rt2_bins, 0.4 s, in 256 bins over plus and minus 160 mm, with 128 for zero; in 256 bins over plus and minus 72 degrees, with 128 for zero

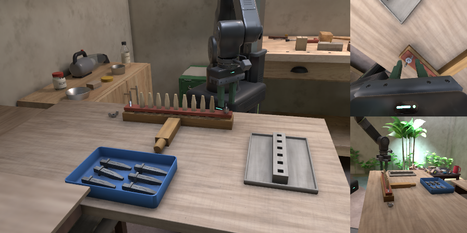R 353 202 92, 0 0 -100, 96 -28 0, 36. Base. Camera 1161 692 469, -68 -61 -41, -65 76 -4

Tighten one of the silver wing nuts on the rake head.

0 127 128 131 128 128 214 173 128 128 128
